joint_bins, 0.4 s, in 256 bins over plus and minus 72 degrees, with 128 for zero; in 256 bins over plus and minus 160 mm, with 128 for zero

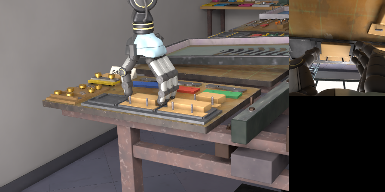R joints -12 31 -9 122 11 28 42, 603 43 45, 0 0 -100, 68 -73 0, 108, tips 0 -67 176, 30 65 179, 0 64 178, -30 65 178. Torso joints 589. Base. Camera 295 -1281 431, 21 94 -28, 97 -24 -6

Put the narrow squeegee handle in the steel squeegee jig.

129 130 126 117 127 138 129 181 128 128 128 128 128 128 128 128 128 128 128 128 128 128 128 128
